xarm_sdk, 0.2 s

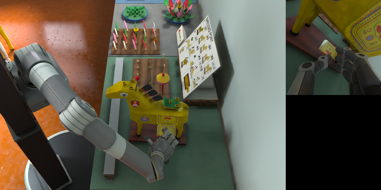R 452 -433 73, 68 55 -49, 71 -31 64, 8, tips 0 -16 176, 30 15 179, 0 15 178, -30 15 178. Base. Camera -23 -949 1266, 35 52 -78, 82 -57 -1
arm.set_servo_cartesian([451.9, -433.1, 73.4, 127.4, -36.8, 104.3])
arm.set_gripper_position(43)
arm.move_thumb(0.0, -16.3, 176.0)
arm.move_index(30.3, 15.0, 178.6)
arm.move_middle(0.0, 14.7, 177.9)
arm.move_ring(-30.3, 14.6, 178.0)
base.move(0.0, 0.0, 0.0)

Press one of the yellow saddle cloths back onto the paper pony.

arm.set_servo_cartesian([453.1, -429.6, 72.3, 130.3, -44.3, 98.1])
arm.set_gripper_position(45)
arm.move_thumb(0.0, -16.7, 176.5)
arm.move_index(30.3, 15.4, 178.8)
arm.move_middle(0.0, 14.2, 177.9)
arm.move_ring(-30.3, 14.3, 178.7)
base.move(0.1, 0.0, 0.0)
